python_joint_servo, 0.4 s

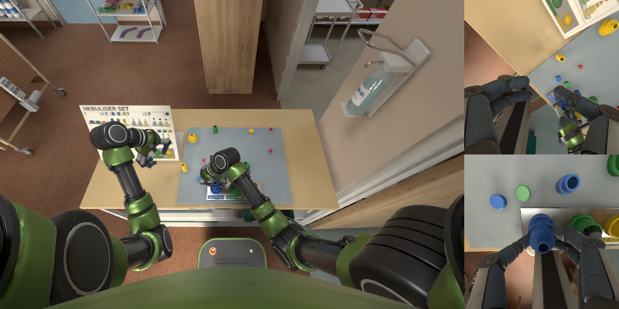R joints -36 4 99 32 -83 122, 401 80 908, 0 -4 -100, 10 -99 4, 30, tips 0 -24 144, 12 23 146, -12 24 146. L joints 21 3 128 38 -107 135, 450 293 1066, 0 0 -100, 72 -69 1, 34, tips 0 26 130, 12 -25 131, -12 -25 130. Torso joints 723. Base. Head 0 60. Camera 97 1 1712, 50 0 -87, 0 -100 0
right.servo_j([-0.629, 0.072, 1.728, 0.564, -1.454, 2.135])
right.gripper.move(0.030)
right.move_thumb(0.000, -0.024, 0.144)
right.move_index(0.012, 0.023, 0.146)
right.move_middle(-0.012, 0.024, 0.146)
left.servo_j([0.363, 0.053, 2.237, 0.658, -1.869, 2.348])
left.gripper.move(0.034)
left.move_thumb(0.000, 0.026, 0.130)
left.move_index(0.012, -0.025, 0.131)
left.move_middle(-0.012, -0.025, 0.130)
torso.move(0.723)
base.move(0.000, 0.000, 0.000)
head.move(0.000, 1.050)

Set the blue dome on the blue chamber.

right.servo_j([-0.725, -0.006, 1.813, 0.113, -1.147, 2.967])
right.gripper.move(0.016)
right.move_thumb(0.000, -0.018, 0.142)
right.move_index(0.012, 0.017, 0.145)
right.move_middle(-0.012, 0.019, 0.145)
left.servo_j([0.361, 0.056, 2.236, 0.657, -1.870, 2.350])
head.move(-0.002, 1.050)
